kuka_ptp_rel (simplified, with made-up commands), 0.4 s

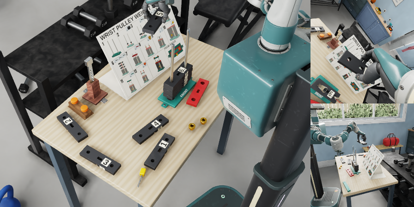R joints 79 34 -66 110 58 -84 36, 558 -15 354, 8 -9 -99, 86 51 2, 40, tips 15 17 124, 23 72 125, 6 72 125, -10 42 56, -22 41 51. Torso joints 729. Base. Camera -319 646 1108, 53 -40 -75, -60 -80 0

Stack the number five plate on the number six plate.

PTP_REL {A1 -0.28, A2 0.03, A3 -0.01, A4 -1.20, A5 0.19, A6 0.74, A7 -0.97}
GRIP(25.1)
SET_base({forward -67.7, left 52.6, turn_left -9.80})
